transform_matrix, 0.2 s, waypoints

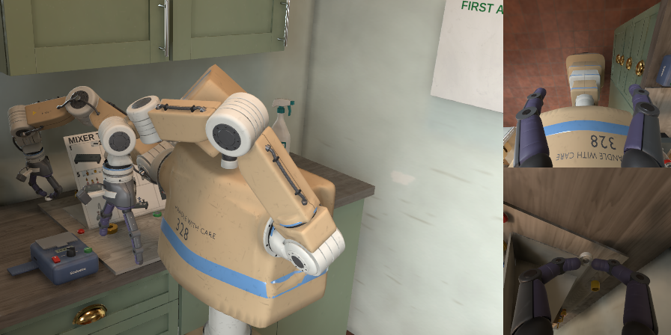R 148 -741 83, -23 -7 -97, 39 -92 -3, 14, tips 0 -17 130, 0 14 131. L 283 -31 273, 0 0 -100, 0 -100 0, 126, tips 0 75 146, 0 -74 147. Base. Camera 807 934 864, -63 -69 -35, -75 66 6
right matrix: 0.892 0.388 -0.232 0.148 0.383 -0.921 -0.070 -0.741 -0.241 -0.026 -0.970 0.083; gripper: 0.014; thumb: 0.000 -0.017 0.130; index: 0.000 0.014 0.131
left matrix: 1.000 0.000 -0.002 0.283 0.000 -1.000 0.002 -0.031 -0.002 -0.002 -1.000 0.273; gripper: 0.126; thumb: 0.000 0.075 0.146; index: 0.000 -0.074 0.147
base: 0.000 0.000 0.000

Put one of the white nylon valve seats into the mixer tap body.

right matrix: 0.837 0.481 -0.263 0.173 0.479 -0.875 -0.074 -0.711 -0.265 -0.064 -0.962 0.116; gripper: 0.000; thumb: 0.000 -0.013 0.128; index: 0.000 0.008 0.128
left matrix: 1.000 0.000 -0.002 0.283 0.000 -1.000 0.001 -0.031 -0.002 -0.001 -1.000 0.273
